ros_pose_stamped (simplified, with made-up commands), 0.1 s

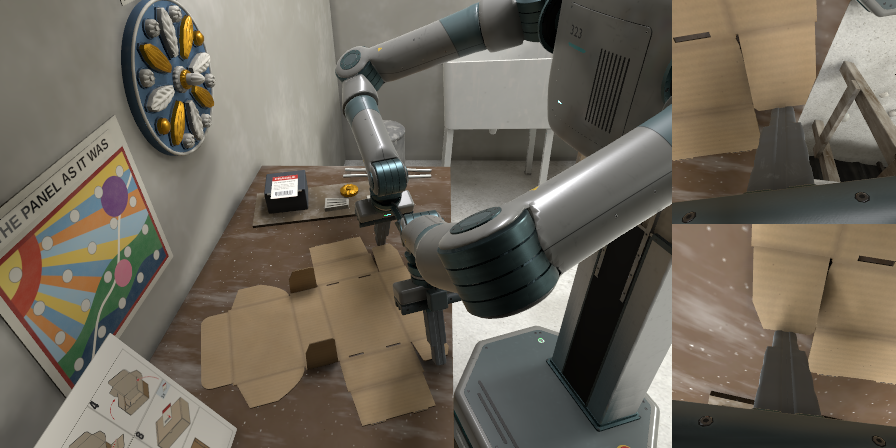R 452 -235 40, -1 -35 -94, 100 -1 0, 0. L 456 142 39, 0 35 -94, -100 1 0, 0. Base. Camera 709 668 820, -13 -78 -61, -97 24 -10
right_pose: {position: {x: 0.4517, y: -0.2348, z: 0.0396}, orientation: {x: 0.700, y: 0.692, z: -0.128, w: 0.125}}
right_gripper: {position: 0.0000}
left_pose: {position: {x: 0.4556, y: 0.1415, z: 0.0392}, orientation: {x: -0.692, y: 0.700, z: 0.125, w: 0.127}}
left_gripper: {position: 0.0000}
base: {forward: 0.0000, left: 0.0000, turn_left: 0.000}

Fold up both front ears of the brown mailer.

right_pose: {position: {x: 0.4513, y: -0.2445, z: 0.0188}, orientation: {x: 0.710, y: 0.702, z: -0.042, w: 0.040}}
left_pose: {position: {x: 0.4557, y: 0.1512, z: 0.0186}, orientation: {x: -0.702, y: 0.710, z: 0.040, w: 0.039}}
left_gripper: {position: 0.0002}
base: {forward: 0.0003, left: 0.0000, turn_left: 0.000}
